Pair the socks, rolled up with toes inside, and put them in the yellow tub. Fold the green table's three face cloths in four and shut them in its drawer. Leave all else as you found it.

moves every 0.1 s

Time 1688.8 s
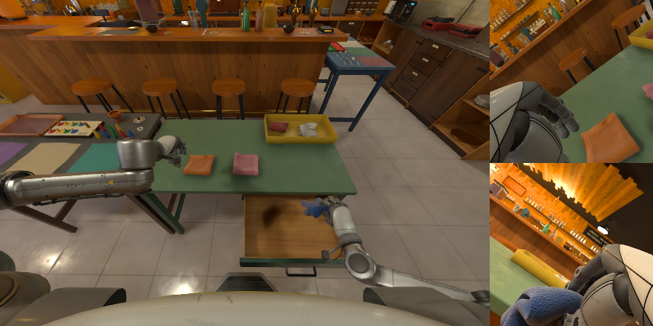C550 R581658323500572569500431572010t516536634i525562635m506563635r489558632e645595232 L436621358501598518499518402042t514478634i525421635m507420635r489420631e356568283 E500550

R518508488498500499500t501517495
R517508492497500500500t501517495
R516509495496500500500t501517495i498490497
R515512498495501500500t502517495m500494498
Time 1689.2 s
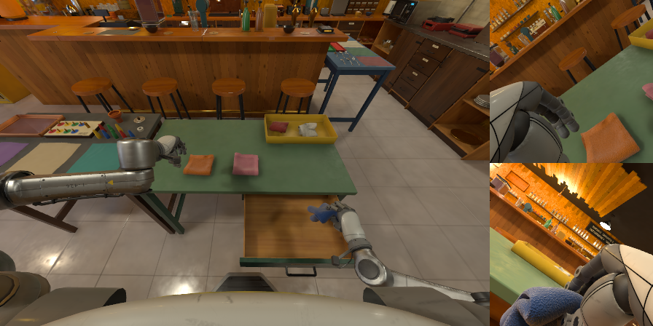C550 R588662320500575566500434575010t516536634i525562635m506563635r489558632e647590231 L436621358501598518499518402042t514478634i525421635m507420635r489420631e356568283 E500550

R514514499494501500500t502517495
R512514500494500500500t502518494i498489496r500497500
R509513500494500500500t502519494m500493497
R506510500495500500500t502519494e501498506
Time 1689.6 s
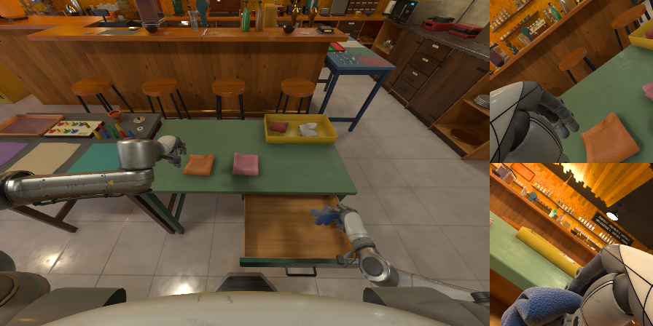C550 R593668320500580560500440580010t516535634i524561635m506562635r489557632e648588232 L436621358501598518499518402042t514478634i525421635m507420635r489420631e356568283 E500550

R504507500497500500500t502519494m500494498e501498506
R502504500t502519494
Rt502519494r500498499
Rt502519494
